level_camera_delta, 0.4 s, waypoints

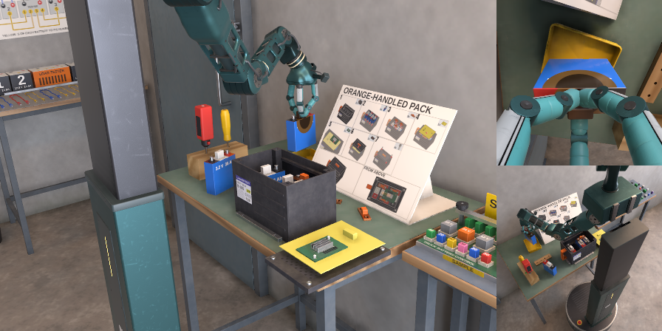R 143 450 1648, 0 100 0, -97 0 -24, 5, tips 0 -6 151, 5 3 151, -18 11 152. Base. Camera 630, -2 35 94, 100 7 0

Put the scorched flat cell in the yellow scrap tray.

R500513504501503500529t500528479i466480467m538478470 B500500500
